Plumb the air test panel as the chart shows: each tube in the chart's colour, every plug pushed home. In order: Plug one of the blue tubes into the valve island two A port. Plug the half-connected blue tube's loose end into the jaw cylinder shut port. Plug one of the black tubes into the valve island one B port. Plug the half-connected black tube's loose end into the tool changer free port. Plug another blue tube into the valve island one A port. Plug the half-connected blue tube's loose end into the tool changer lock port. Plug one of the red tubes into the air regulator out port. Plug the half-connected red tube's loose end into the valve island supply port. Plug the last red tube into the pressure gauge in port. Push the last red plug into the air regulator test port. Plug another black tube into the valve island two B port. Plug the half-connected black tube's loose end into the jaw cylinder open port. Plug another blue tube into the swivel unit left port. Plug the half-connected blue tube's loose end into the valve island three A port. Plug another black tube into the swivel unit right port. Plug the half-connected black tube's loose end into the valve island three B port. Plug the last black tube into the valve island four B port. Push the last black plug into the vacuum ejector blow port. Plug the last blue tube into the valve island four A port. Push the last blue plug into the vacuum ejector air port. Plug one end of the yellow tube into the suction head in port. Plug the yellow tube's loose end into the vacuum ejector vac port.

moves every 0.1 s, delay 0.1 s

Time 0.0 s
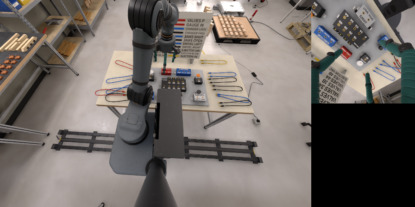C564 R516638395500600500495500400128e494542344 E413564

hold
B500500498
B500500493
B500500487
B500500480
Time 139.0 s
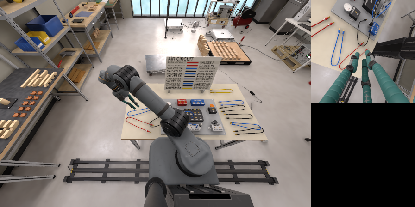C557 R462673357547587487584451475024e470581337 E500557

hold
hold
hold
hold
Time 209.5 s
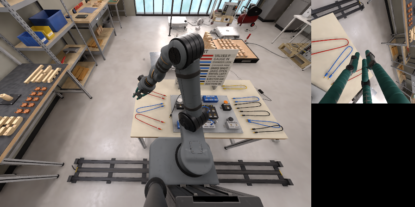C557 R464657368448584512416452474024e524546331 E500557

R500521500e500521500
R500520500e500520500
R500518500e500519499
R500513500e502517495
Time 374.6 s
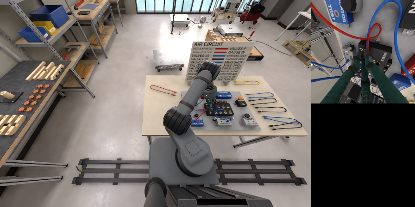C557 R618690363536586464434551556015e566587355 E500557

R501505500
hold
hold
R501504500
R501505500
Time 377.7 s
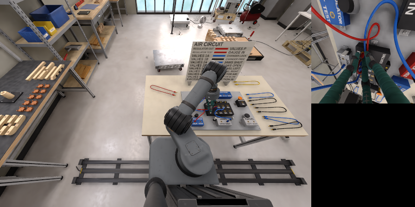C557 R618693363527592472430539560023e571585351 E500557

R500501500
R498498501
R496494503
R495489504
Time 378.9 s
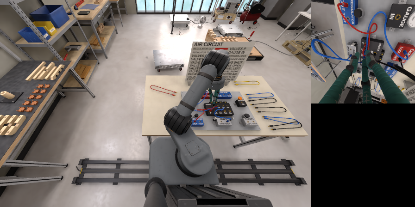C557 R614663367527592473430538560024e563567345 E500557

R501458500
R500458500
R501458499
R500459500
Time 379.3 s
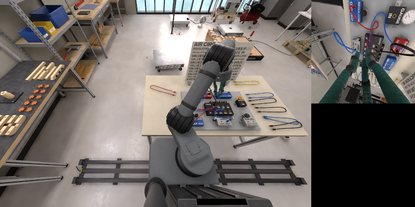C557 R614644367527592473430538560024e561559341 E500557

R501458500
R501458500
R501458500
R500459500
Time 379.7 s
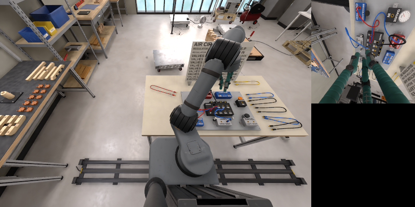C557 R614628367527592473430538560024e560555339 E500557

R501464500
R501470500
R501479500
R501487500
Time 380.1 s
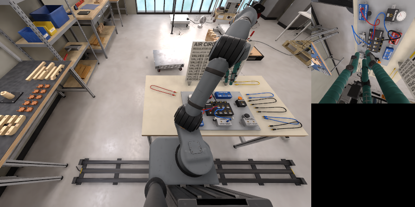C557 R614613367527592473430538560024e562552338 E500557

hold
R500499500
hold
R500500500
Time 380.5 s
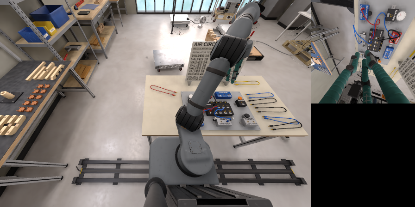C557 R614611367527592472430538560024e563551338 E500557

B500501500
B500510500
B500525500
B500539500
B500547500
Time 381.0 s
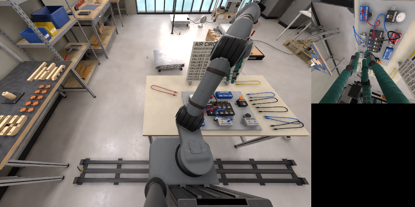C557 R614611366526592472430538560024e561552338 E500557

B500546500
B500536500
B500520500
hold
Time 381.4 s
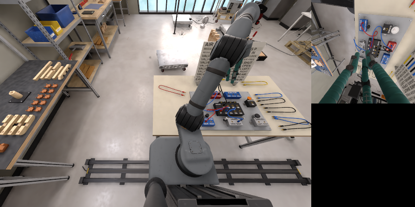C557 R614610367527592472430539560024e564551338 E500557

hold
hold
hold
hold
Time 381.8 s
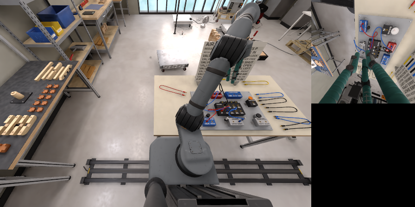C557 R614611366527592472430538560024e562552338 E500557

hold
hold
hold
hold
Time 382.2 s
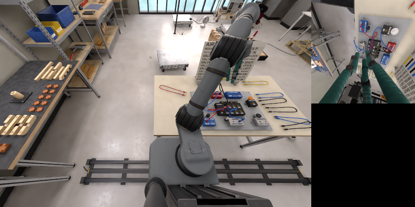C557 R614611367527592472430538560024e563551338 E500557

hold
R500502500
R500508500e500508500
R500517500e500517500
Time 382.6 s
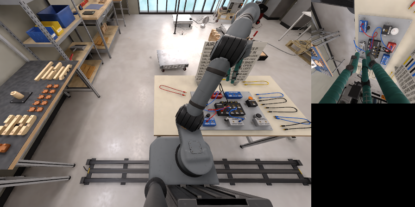C557 R614611367527592472430538560024e563551338 E500557

R500523500e499522500
R500526500e499521500
R500524500e499520500
R500520500e500520500
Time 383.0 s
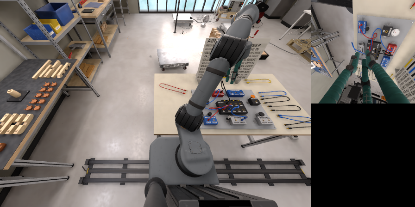C557 R614613367527592472430538560024e563553338 E500557

R500519500e500520500
R500516500e501519500
R500510500e501516500
hold
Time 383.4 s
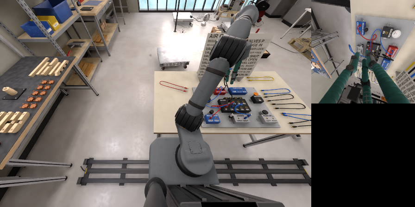C557 R614612367527592472430538560024e563552338 E500557

hold
hold
hold
hold
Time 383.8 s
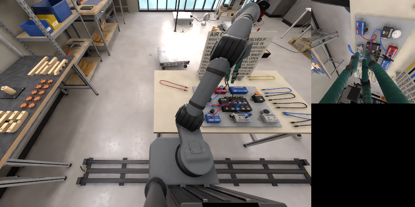C557 R614611367527592472430538560024e563552338 E500557

R499501501501502500500
R497501503502504499500
R495502506504508498500
R493503509505511498500
R492504511506513498500
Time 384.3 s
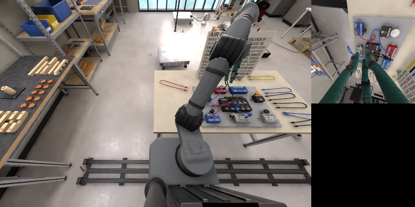C557 R613612368526593474435537566024e562552339 E500557

R492505512508515497500
R491505512509517496500
R490504512508516496500
R490505513508516497500
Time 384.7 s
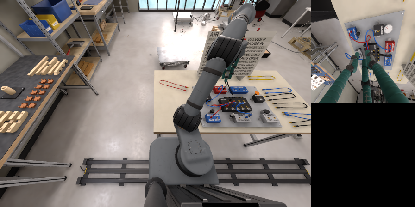C557 R609613373525594478453532582024e560553340 E500557

R491505513508516497500
R491505512508516497500
R490505512508516497500
R490504512509516497500
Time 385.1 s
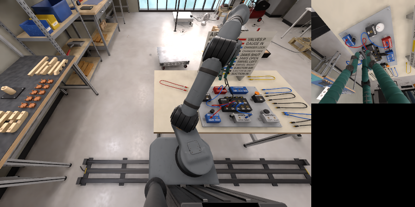C557 R605616378524595483476523594024e557554341 E500557

R491504512509517496500
R490505512508517496500
R490505512508516497500
R490505512508516497500
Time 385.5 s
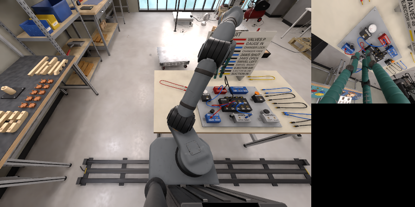C557 R600618384526596489505510599024e552556341 E500557

R491504511508516497500
R490504511508516497500
R490505511508516496500
R490505512508516496500
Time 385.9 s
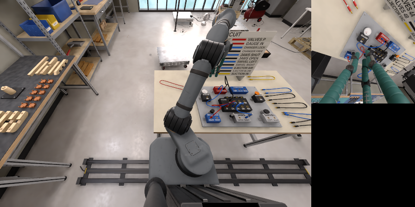C557 R596620389527596494527499596024e549557342 E500557

R490504512509516497500
R490504511509517497500
R490505511508517496500e487510503
R490505512508516496500
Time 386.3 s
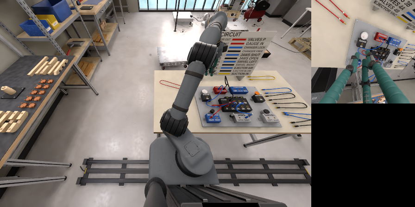C557 R592622393531595499550485586024e543559342 E500557

R489505512508516497500
R490505511508516497500
R490505510508516496500
R489505511508516496500
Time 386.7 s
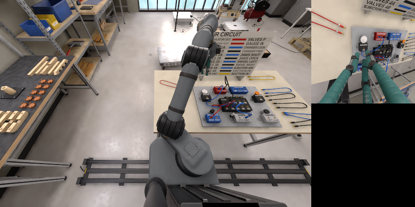C557 R587624399537593502570471566024e537564344 E500557

R489505511508516497500
R490505512508517497500
R490505511508517497500
R489505511508516496500
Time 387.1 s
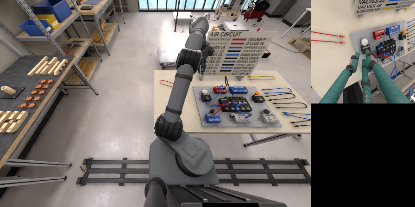C557 R583626403541591503581462545024e534567346 E500557

R488505511508516496500
R488505511508516497500
R490505512509516497500
R490506512509516497500
